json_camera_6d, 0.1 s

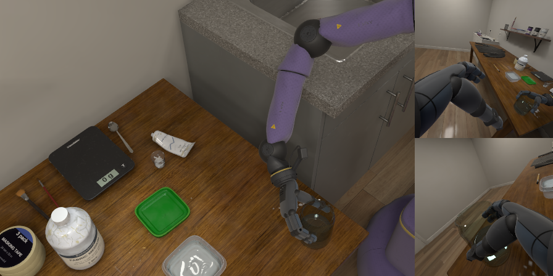R 258 198 1107, 80 60 -1, -52 70 -49, 74, tips 17 -3 106, 26 87 107, 7 87 107. L 469 214 817, -48 -2 88, 71 -59 38, 83, tips 17 11 104, 26 -92 107, 7 -92 107. Camera 1078, -9 -61 -78
{"right": {"position": [0.258, 0.198, 1.107], "rotation": [0.287, -0.396, -0.872, -0.522, 0.699, -0.489], "gripper": 0.074, "thumb": [0.017, -0.003, 0.106], "index": [0.026, 0.087, 0.107], "middle": [0.007, 0.087, 0.107]}, "left": {"position": [0.469, 0.214, 0.817], "rotation": [-0.509, -0.806, -0.303, 0.713, -0.592, 0.376], "gripper": 0.083, "thumb": [0.017, 0.011, 0.104], "index": [0.026, -0.092, 0.107], "middle": [0.007, -0.092, 0.107]}}

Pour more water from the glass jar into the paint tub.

{"right": {"position": [0.258, 0.198, 1.107], "rotation": [0.285, -0.395, -0.873, -0.521, 0.701, -0.487], "gripper": 0.059, "thumb": [0.018, 0.029, 0.107], "index": [0.026, 0.056, 0.103], "middle": [0.007, 0.068, 0.106]}, "left": {"position": [0.470, 0.214, 0.817], "rotation": [-0.508, -0.806, -0.303, 0.713, -0.591, 0.377], "gripper": 0.083, "thumb": [0.017, 0.011, 0.104], "index": [0.026, -0.092, 0.107], "middle": [0.007, -0.092, 0.107]}}
